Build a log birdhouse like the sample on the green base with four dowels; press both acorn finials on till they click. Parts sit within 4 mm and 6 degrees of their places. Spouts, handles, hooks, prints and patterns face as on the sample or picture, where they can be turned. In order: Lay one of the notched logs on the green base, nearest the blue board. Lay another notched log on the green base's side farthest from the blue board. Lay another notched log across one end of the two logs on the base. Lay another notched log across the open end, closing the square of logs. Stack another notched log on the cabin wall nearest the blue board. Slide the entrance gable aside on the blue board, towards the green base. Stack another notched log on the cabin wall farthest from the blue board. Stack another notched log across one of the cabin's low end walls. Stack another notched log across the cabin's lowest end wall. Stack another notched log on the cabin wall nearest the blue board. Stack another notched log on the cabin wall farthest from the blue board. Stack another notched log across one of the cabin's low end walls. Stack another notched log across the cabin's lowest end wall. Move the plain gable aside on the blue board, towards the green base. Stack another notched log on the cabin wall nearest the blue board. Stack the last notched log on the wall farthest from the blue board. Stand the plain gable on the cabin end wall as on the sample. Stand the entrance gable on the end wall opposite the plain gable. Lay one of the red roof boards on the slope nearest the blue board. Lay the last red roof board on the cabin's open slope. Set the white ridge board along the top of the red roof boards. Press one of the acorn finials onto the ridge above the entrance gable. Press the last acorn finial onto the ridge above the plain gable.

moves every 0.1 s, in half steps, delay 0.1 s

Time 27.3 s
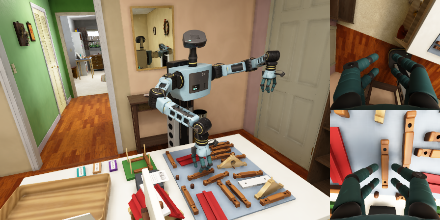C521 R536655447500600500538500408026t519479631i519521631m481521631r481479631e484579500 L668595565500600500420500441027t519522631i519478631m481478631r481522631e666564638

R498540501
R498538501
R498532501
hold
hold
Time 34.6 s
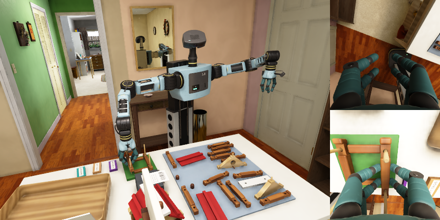C521 R443657467500600500407500464013t519486630i519516631m481515630r481486630e439575539 L668595565500600500420500441027t519522631i519478631m481478631r481522631e666564638

R499522502
Rt500528483i500456464m500457465
hold
hold
hold
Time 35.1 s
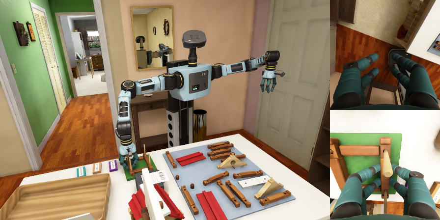C521 R443661467500600500407500464013t519486630i519515630m481515630r481486630e440575537 L668595565500600500420500441027t519522631i519478631m481478631r481522631e666564638

Rt500515493i500474486m500474486r500524487
Rt500501500i500501500m500501500r500501500
Rt500498500i500502500m500502500r500498500
Rt500496500i500504500m500504500r500496500
hold
R499500504
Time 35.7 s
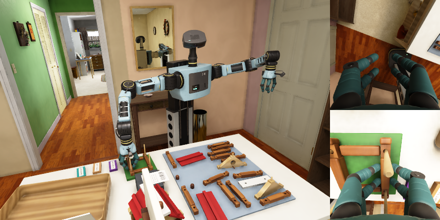C521 R443661467500600500407500464020t519483630i519519631m481518630r481482630e440575537 L668595565500600500420500441027t519522631i519478631m481478631r481522631e666564638

Rt500498500
Ri500501500m500502500r500498500
Rt500498501r500498501
hold
R501490502m500501501
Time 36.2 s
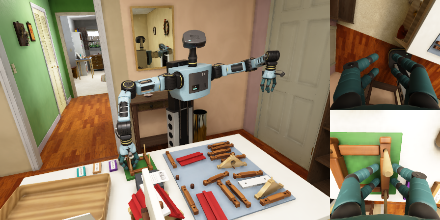C521 R443661468500600500407500464025t519479631i519521631m481521630r481479631e440575538 L668595565500600500420500441027t519522631i519478631m481478631r481522631e666564638

R501476502t500499500i500501500
R501448502
R502414501
R508386502e489494526
R523368506e490498528 Le499492504
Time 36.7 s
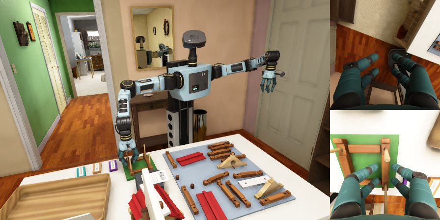C521 R444650467500600500407500464027t519478631i519521631m481522631r481479631e438574541 L668595565500600500420500441027t519522631i519478631m481478631r481522631e666564638

R553384517500502500500
R594424526500504500500
R629462536502506501500
R650486542502508499500
R658498544
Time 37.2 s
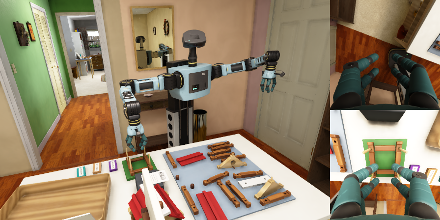C521 R462635472499600500406499466027t519478631i519521631m481522631r481479631e437573544 L668595565500600500420500441027t519522631i519478631m481478631r481522631e666563638

R660508545501506498500e515506467
R652526542501506498500
R639552539501506498500
R617572535501506498500
R590580527
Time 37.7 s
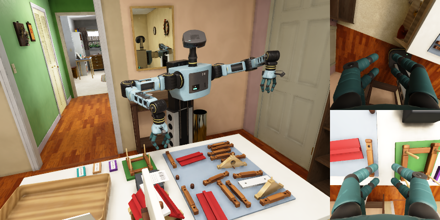C521 R491642479499600500405499470027t519478631i519521631m481522631r481479631e441574535 L668595565500600500420500441027t519522631i519478631m481478631r481522631e666563638

R563572522
R539556515
R524536511
R510520507501502498500
hold
